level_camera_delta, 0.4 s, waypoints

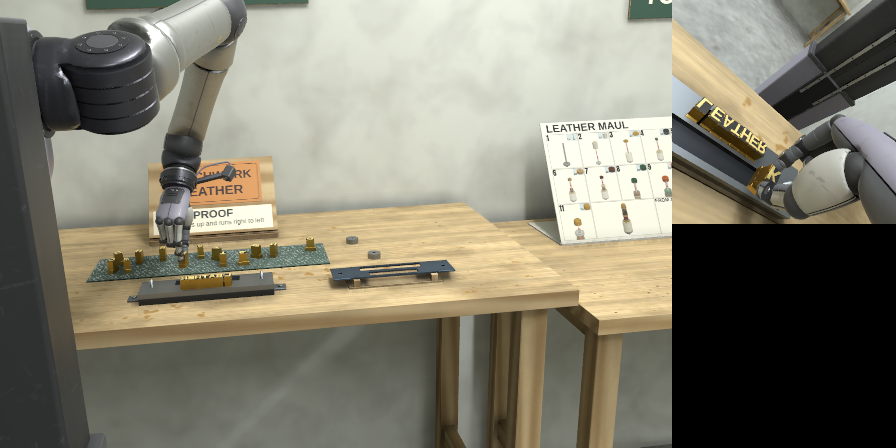R -283 367 1114, -1 100 0, -10 0 -99, 5, tips 13 26 104, 13 50 105, 5 37 53, -9 36 47. Base. Camera 435, -1 28 96, 100 3 0

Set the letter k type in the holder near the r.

R496502486499473500495t501512497i502488496m500500500r500500500
